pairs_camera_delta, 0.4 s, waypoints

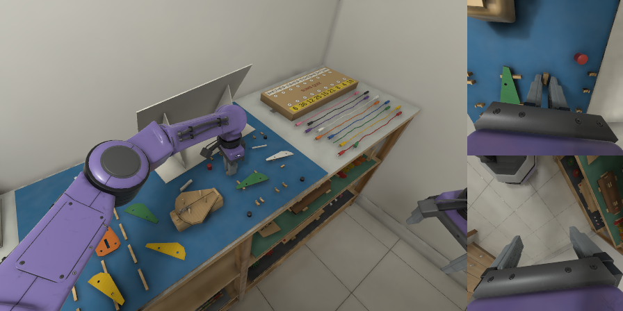R 419 183 484, 0 70 72, -16 -71 69, 94. L -11 45 779, 0 69 72, -48 -63 61, 17. Base. Camera 622, 0 -69 -72

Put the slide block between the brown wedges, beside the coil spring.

R: position x=+0 y=+0 z=+0 | L: position x=+0 y=+3 z=+3 rotation rx=+0.1 ry=+0.0 rz=+0.0 | base forward=+0 left=+0 turn_left=+0.0
